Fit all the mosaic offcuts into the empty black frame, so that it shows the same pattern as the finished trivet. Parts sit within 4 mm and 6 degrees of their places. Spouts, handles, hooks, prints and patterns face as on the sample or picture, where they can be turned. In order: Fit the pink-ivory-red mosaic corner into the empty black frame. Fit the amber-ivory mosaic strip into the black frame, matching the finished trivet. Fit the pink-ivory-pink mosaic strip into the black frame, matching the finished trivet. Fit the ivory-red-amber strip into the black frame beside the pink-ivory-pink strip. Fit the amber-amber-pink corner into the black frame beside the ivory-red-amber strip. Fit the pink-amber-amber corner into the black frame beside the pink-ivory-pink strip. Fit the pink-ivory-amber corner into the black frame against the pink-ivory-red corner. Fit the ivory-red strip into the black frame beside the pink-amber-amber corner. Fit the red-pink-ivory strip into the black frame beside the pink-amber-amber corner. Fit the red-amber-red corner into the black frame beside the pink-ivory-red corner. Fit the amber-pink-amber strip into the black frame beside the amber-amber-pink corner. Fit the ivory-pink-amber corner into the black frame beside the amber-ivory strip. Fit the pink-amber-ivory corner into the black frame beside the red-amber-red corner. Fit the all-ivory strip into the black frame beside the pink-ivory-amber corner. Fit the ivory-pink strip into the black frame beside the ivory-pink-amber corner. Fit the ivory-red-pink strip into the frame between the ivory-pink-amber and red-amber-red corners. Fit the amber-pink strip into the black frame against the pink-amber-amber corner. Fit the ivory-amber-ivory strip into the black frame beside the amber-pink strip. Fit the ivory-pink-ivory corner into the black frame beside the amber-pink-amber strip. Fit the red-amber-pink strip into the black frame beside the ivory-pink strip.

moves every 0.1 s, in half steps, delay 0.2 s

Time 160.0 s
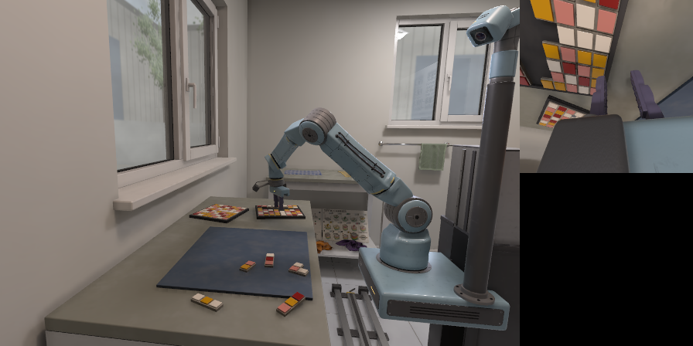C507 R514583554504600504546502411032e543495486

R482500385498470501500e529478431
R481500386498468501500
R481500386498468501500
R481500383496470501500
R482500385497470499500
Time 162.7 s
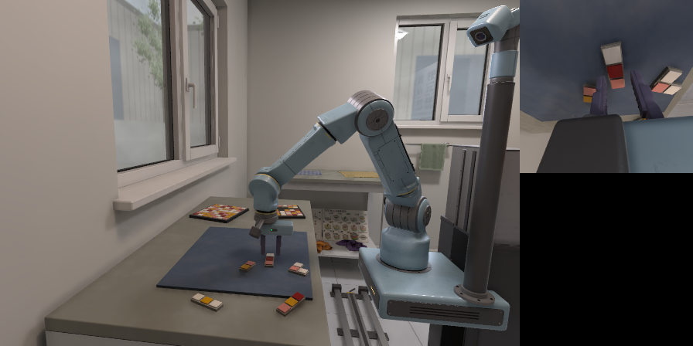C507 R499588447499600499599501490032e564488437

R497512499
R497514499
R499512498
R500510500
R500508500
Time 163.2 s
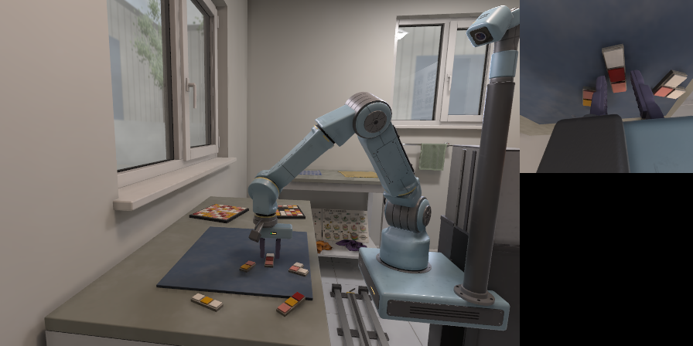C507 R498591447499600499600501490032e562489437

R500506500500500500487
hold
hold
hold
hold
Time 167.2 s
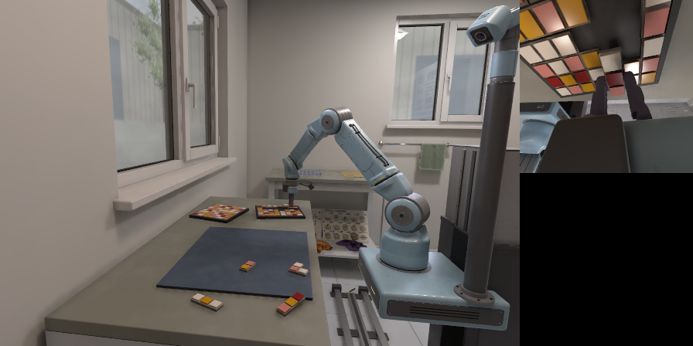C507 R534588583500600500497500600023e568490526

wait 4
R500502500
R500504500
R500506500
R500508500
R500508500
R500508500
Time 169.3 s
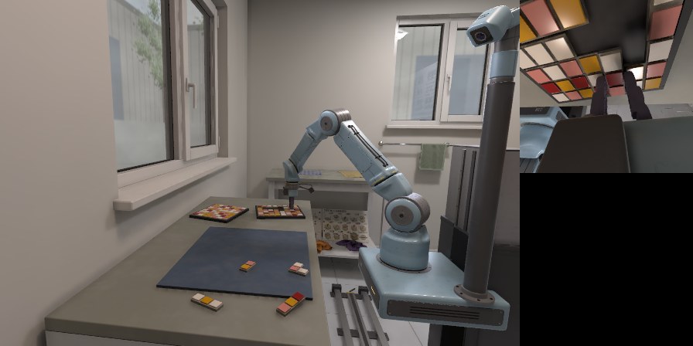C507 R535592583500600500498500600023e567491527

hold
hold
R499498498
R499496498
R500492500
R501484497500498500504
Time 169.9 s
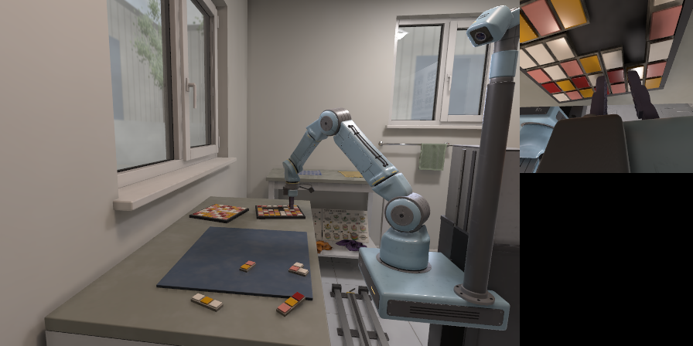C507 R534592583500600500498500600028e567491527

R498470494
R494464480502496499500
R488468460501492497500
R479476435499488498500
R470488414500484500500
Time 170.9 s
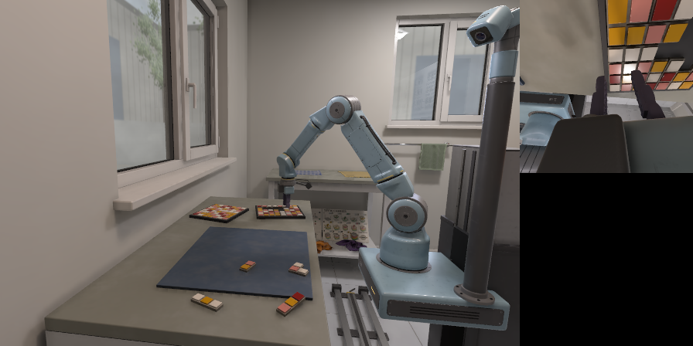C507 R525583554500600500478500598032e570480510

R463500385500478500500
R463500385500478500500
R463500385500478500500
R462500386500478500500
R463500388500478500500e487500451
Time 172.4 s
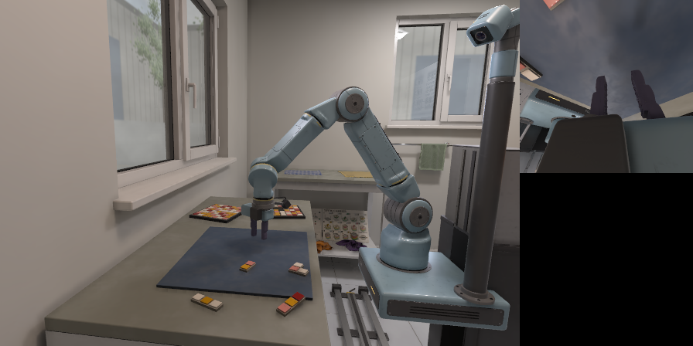C507 R497583460500600500425500566032e561480471

R469502405500482500500
R475506425500486500500
R483512449498490501500
R492522474498494501500
R496524491
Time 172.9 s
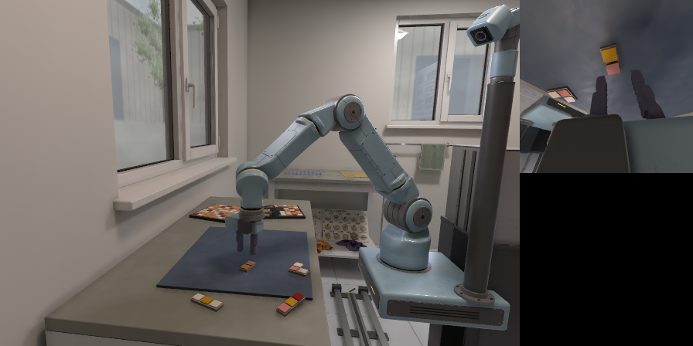C507 R489584435500600500415500553032e554487459

R499520498
R500512500
hold
hold
hold
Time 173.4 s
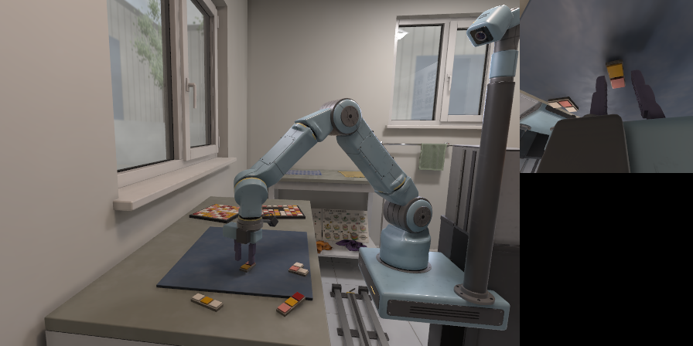C507 R488588432499600500414500552032e551490457

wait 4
R500502500
R500506500500498500500
R501512502
R501514502
R500514500
R500512500
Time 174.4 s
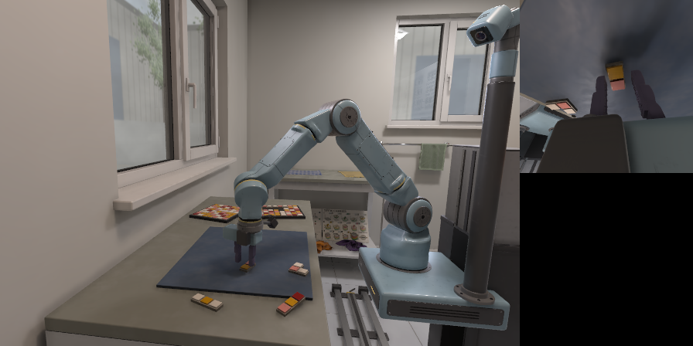C507 R488590433499600500414500551032e550490457

R500508500
R500504500500500500487
R500502500
hold
hold
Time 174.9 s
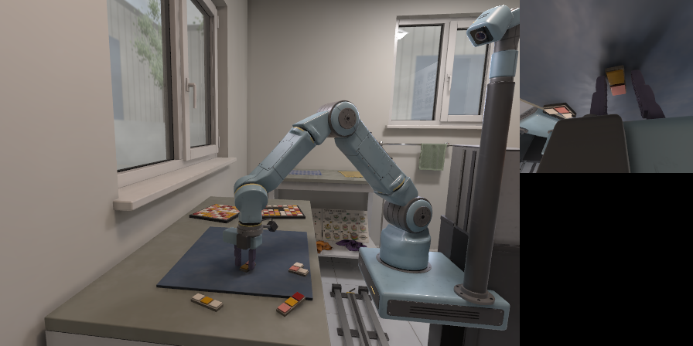C507 R488592433499600500414500551030e549492457

hold
hold
R500500500500500500494
R500496500
R500490500
R501476504
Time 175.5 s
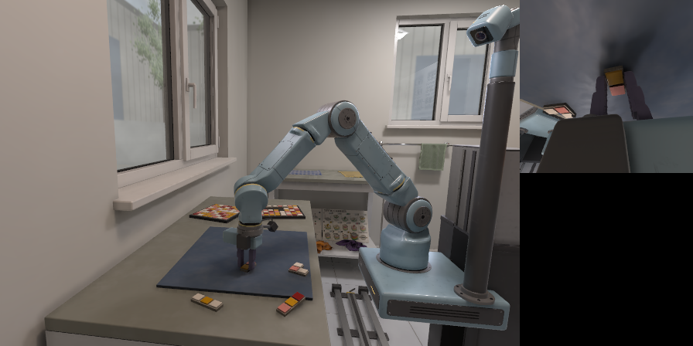C507 R488592433499600500414500551023e549492457

R500466512500502500500
R502462529500506500500
R507468551501510497500
R510480577499514498500
R511490598500518500500
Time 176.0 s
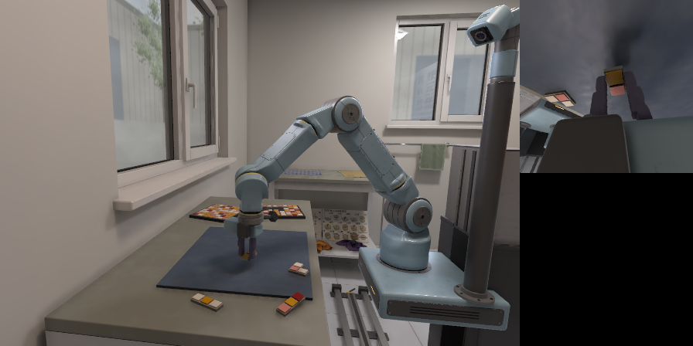C507 R489585437499600500416500554023e552488459

R513496608500520500500
R513500611500522500500e514486539
R513500611500522500500
R513500611502522499500
R514500617502522499500
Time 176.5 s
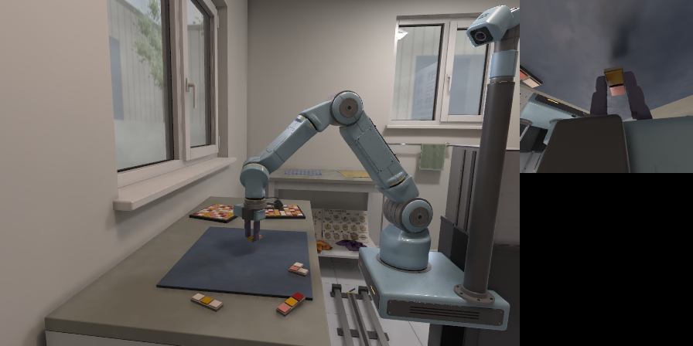C507 R491583465500600499427500568023e557483471

R512500614500522500500
R514500613500522500500
R513500616500522500500
R512500614500522500500
R514500613500522500500
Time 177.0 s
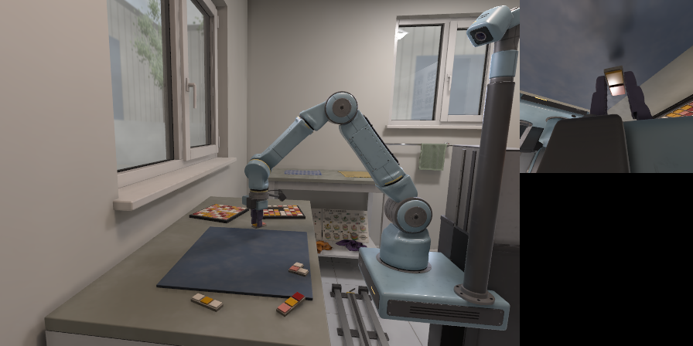C507 R495583496500600500442500582023e558482483

R514500613500522500500
R513500616501522502500
R512500614503522501500
R513500611502522499500
R512500614500524500500
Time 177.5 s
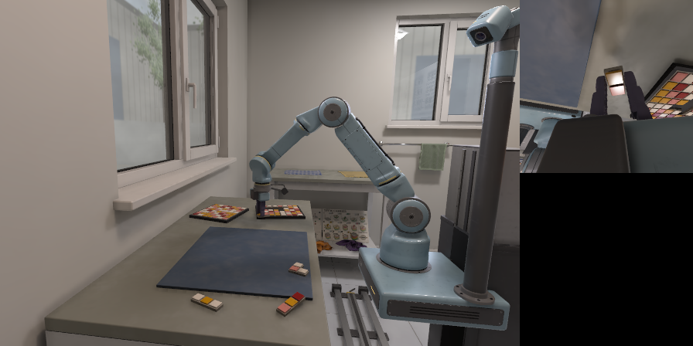C507 R498583527499600500461500592023e558484497

R513500616500524500500
R512500614500522500500
R511500612500522500500
R513500611500522500500
R513500604501520502500
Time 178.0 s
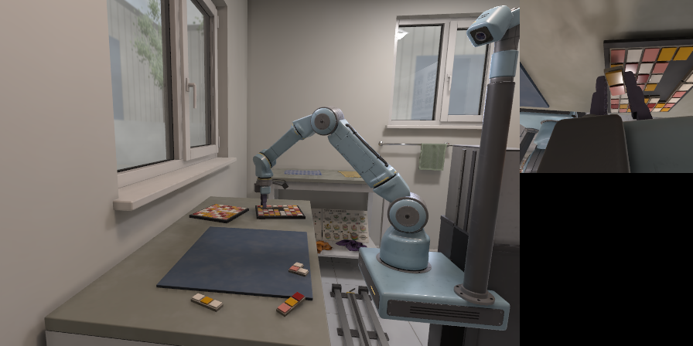C507 R501583558500600500481500598023e556490512

R510504584501516502500
R507510565500512500500
R504520538
R502526518502504499500
R501524504e488512500
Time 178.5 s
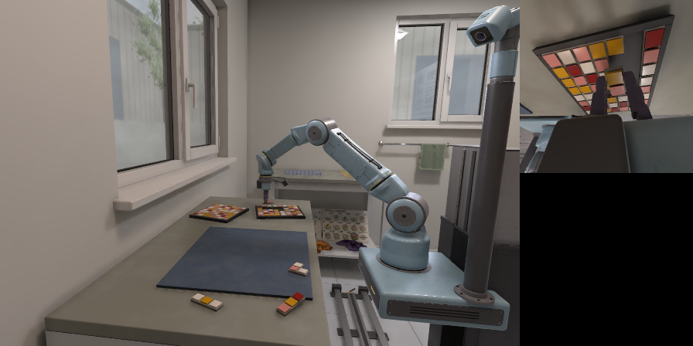C507 R503584581500600500496500600023e554500526

R500514500e492506498
R499506498e497502499
hold
hold
hold
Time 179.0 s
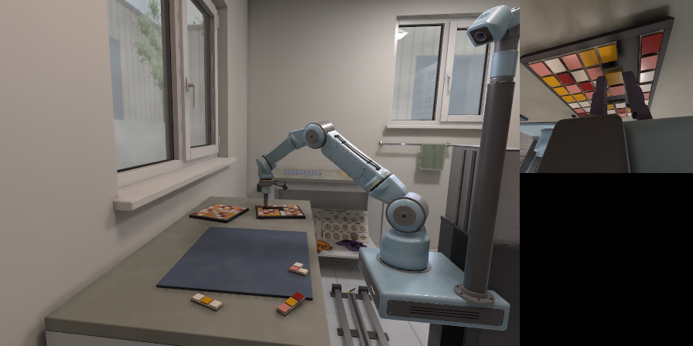C507 R503589582500600500497500600023e553503527

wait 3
R500502500498500501500
R500504500
R500506500
R499508498
R499508498500502500500
R500508500
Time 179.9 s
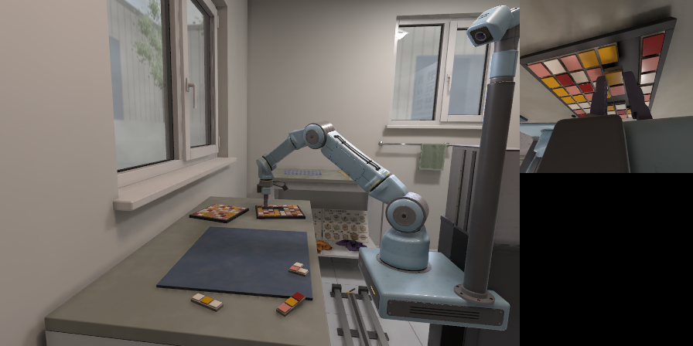C507 R503589582500600500497500600023e553503527

R500508500
R500508500
R498506497
R496502493
hold
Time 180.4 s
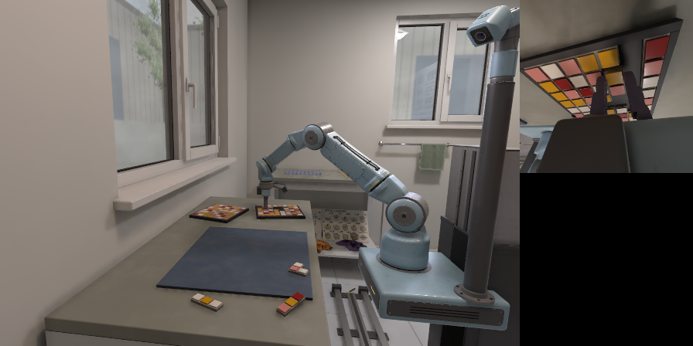C507 R503592582500600500498500600023e552504528

hold
hold
R497500499500500500510
R497500499500500500504
hold
hold
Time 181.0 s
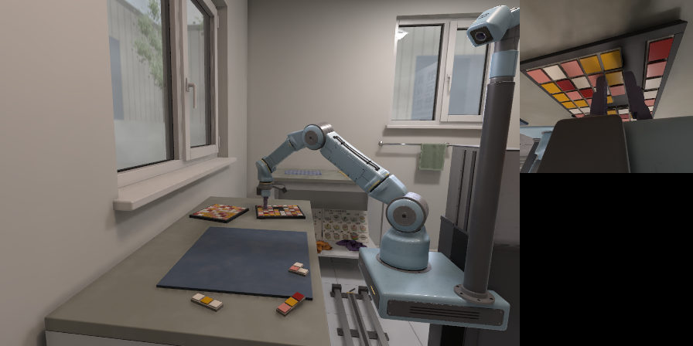C507 R503592581500600500498500600025e552504527

hold
R502498499
R502496499
R500492500
R499484498500500500504
R498470494
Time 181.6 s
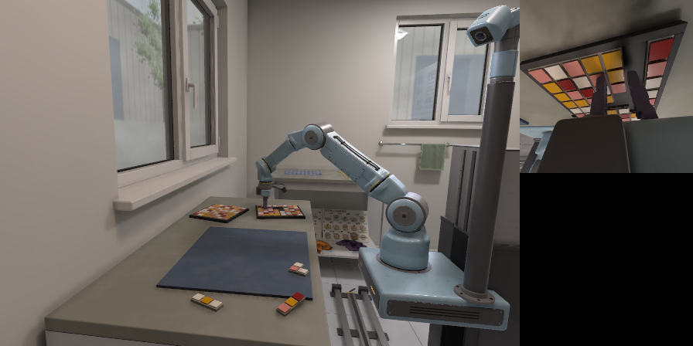C507 R503591581500600500498500600028e552504527

R496464479500502500500
R492468458500504500500
R484476432500506500500
R479488406500508500500
R476496389500508500500
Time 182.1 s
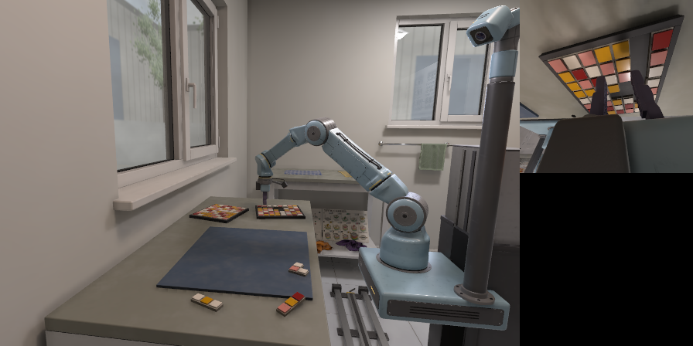C507 R502584576499600500500500600032e553499523

R473500382500510500500
R473500379500510500500
R473500379499510498500e490480423
R472500377499510498500e490484423
R472500377500510500500
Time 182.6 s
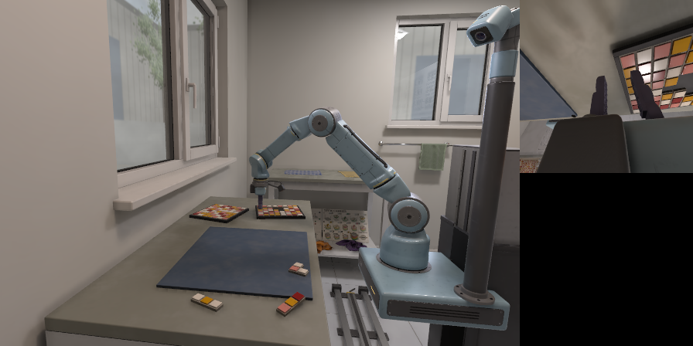C507 R496583547499600500508500600032e553490505

R473500379500512500500
R473500379500512500500
R472500380500510500500
R472498377500510500500
R472500380500510500500
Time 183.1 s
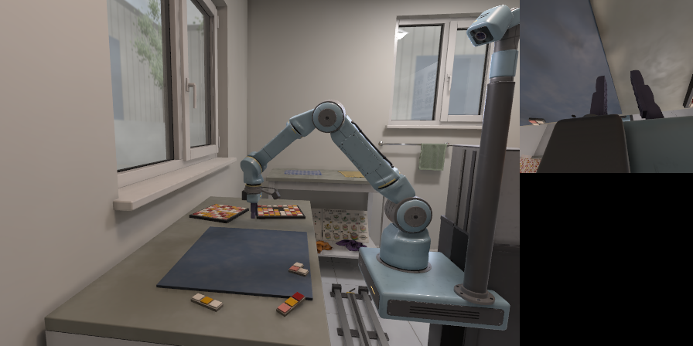C507 R489583514499600500519500598032e551487486

R472502380500510500500
R473500379500510500500
R474500380499510498500
R472500380500510500500
R473502382500512500500
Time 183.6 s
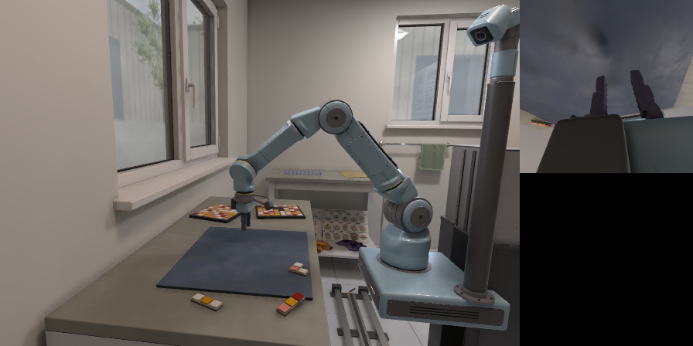C507 R482583481500600500528500596032e550488468

R472500380498512501500
R472500377498510501500
R472500380500510500500e490538433
R473500379500510500500
R472502380500510500500
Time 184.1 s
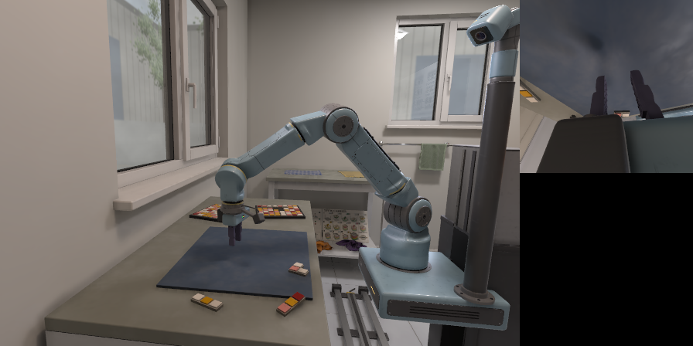C507 R475583447500600499538501592032e548495451

R472500380498510501500
R472502380498512501500
R474500388498510501500
R477504403500508500500
R480512422500508500500
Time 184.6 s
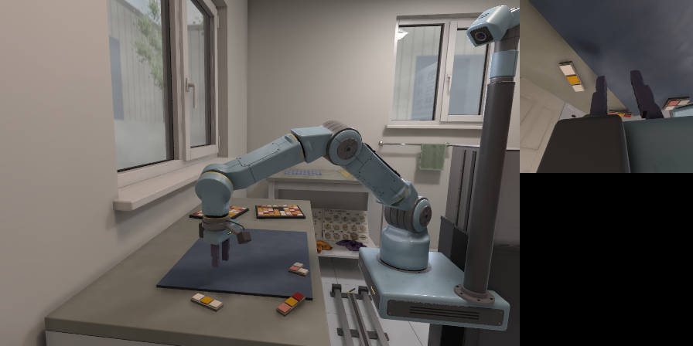C507 R468583414500600499547501588032e544509435

R485522448
R491530472498502501500
R498530489
R501520497
R500510500
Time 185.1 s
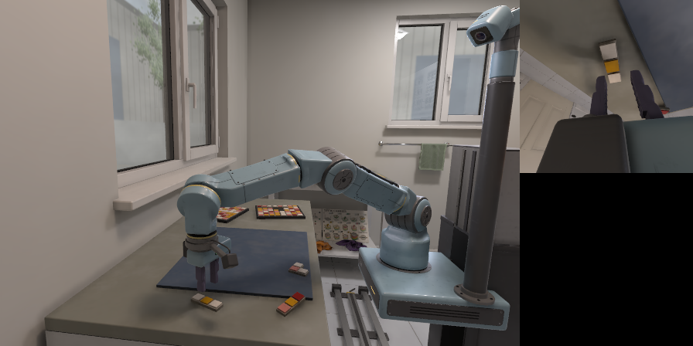C507 R464587395500600499552501585032e539524427

R500504500
hold
hold
hold
hold
hold
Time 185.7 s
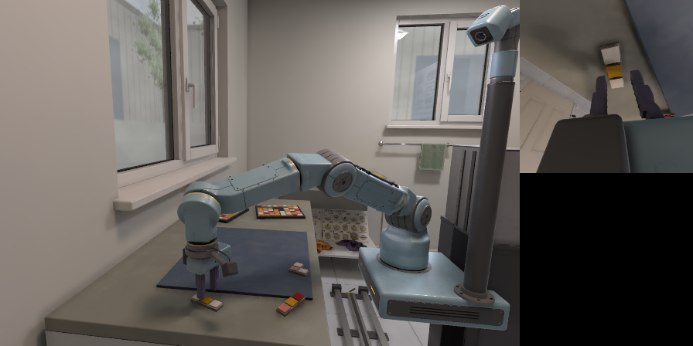C507 R464590395499600499552501585032e539525426

hold
R499504498
R499508498
R499512498
R499514498
R499514498500498500500
R500512500
R500508500
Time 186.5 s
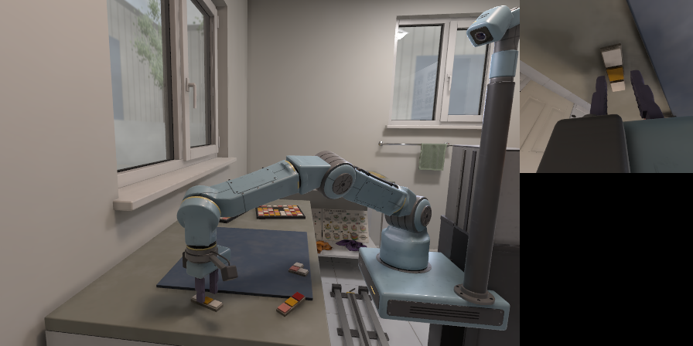C507 R464592395500600499552501585032e538527426

R502506499500500500487
hold
hold
hold
hold
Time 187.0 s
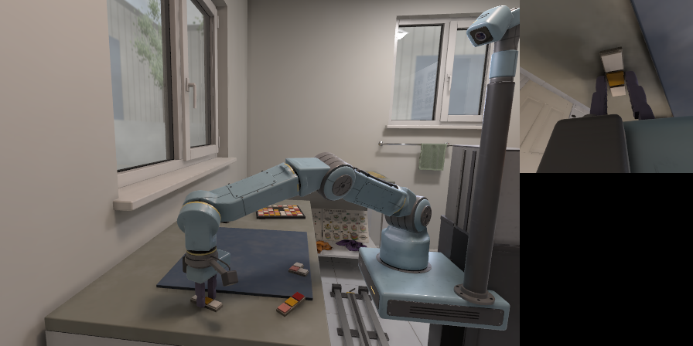C507 R464594394500600499551501586024e538527426

R498496501500500500494
R498490501
R501476504
R503464512
R508456531500498500500
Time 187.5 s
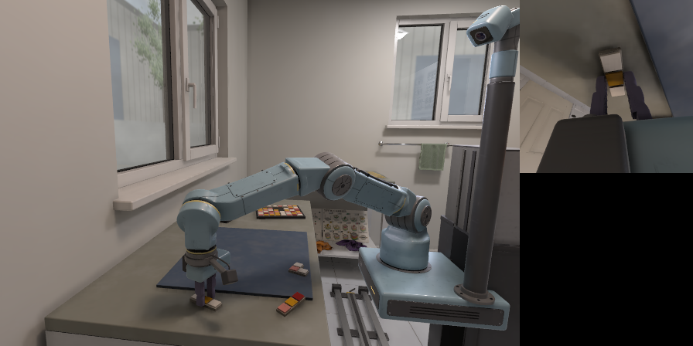C507 R464593395500600499551501586023e538527426

R513460553500496500500
R518470579500494500500
R522482600502492499500
R524492611502490499500
R526496617500490500500e520442549
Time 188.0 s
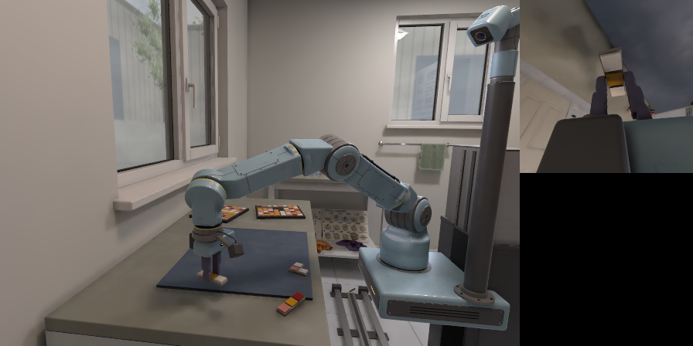C507 R466584406499600499549501587023e542514431

R527500618500490500500
R527500618500490500500
R526498617502490499500
R525498615502490499500
R526500617500490500500
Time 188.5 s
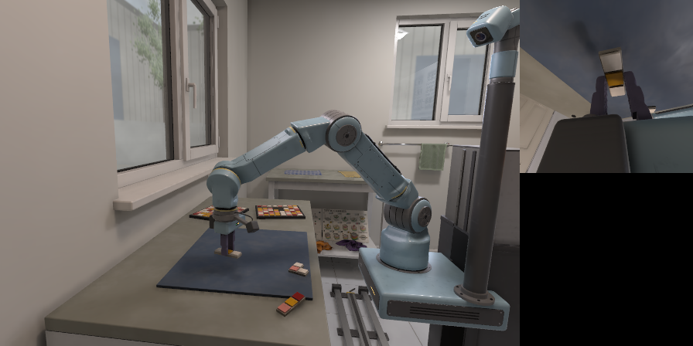C507 R473583438499600499541501591023e547498446

R527500618499490498500
R527500618501490497500
R525500615502490499500
R525500615500490500500
R524498618500490500500
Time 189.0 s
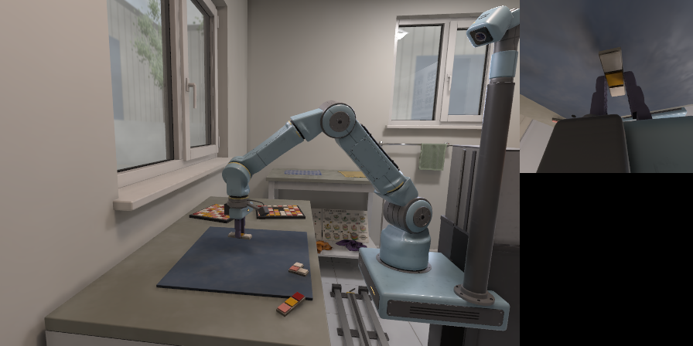C507 R479583470500600499532501595023e549490463

R526500617500490500500
R525500615501490502500
R526498617501490502500
R526500620500490500500e501502557
R526500617500490500500
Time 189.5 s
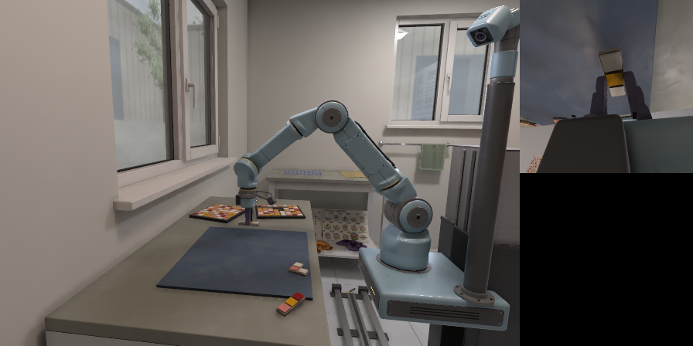C507 R486583502499600499522501597023e551487480

R524500618502490499500
R526498617502490499500
R524500618500490500500
R526500617500492500500
R524500618500492500500
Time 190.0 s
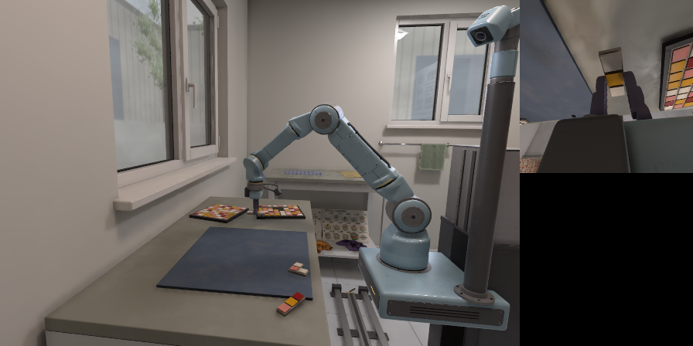C507 R492583534500600500513500599023e551489497

R524500618500490500500
R524500618500490500500
R524500611501490502500
R524502606501492502500
R519504588500494500500
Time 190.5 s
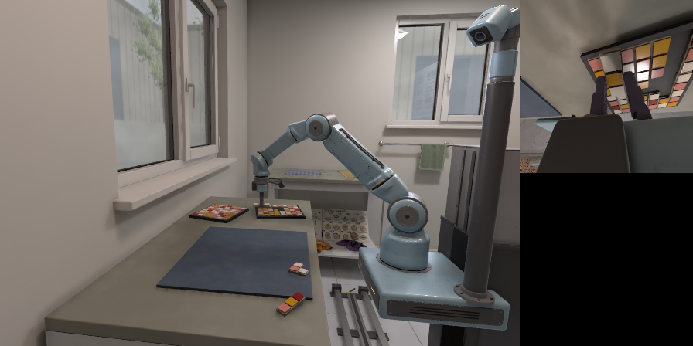C507 R499583567500600499504500600023e552496516

R514508565500494500500
R509518539
R505528518
R501524504
R500514500
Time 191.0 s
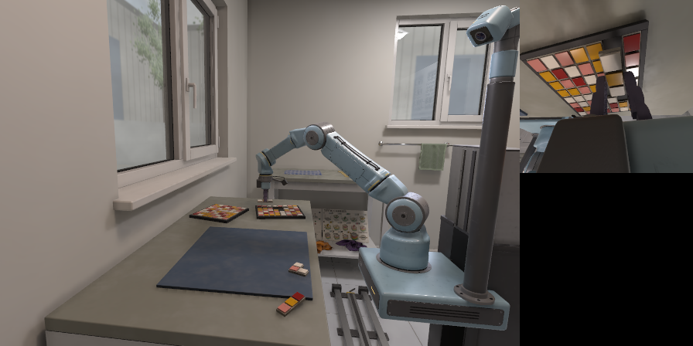C507 R503585588500600500497500600023e553505530

R500506500
hold
R499500498
hold
hold
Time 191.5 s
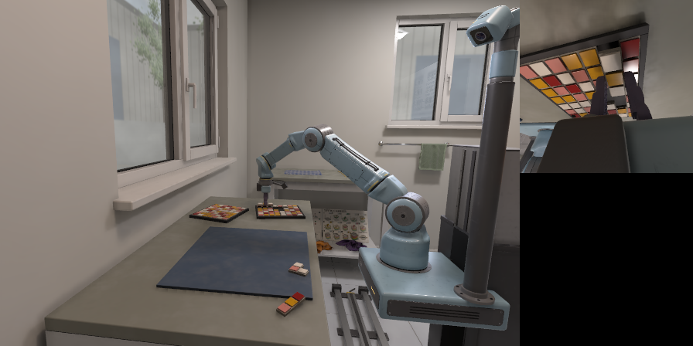C507 R503589588500600500497500600023e553506531

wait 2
R500502500
R500504500
R499506498
R499508498
R499508498
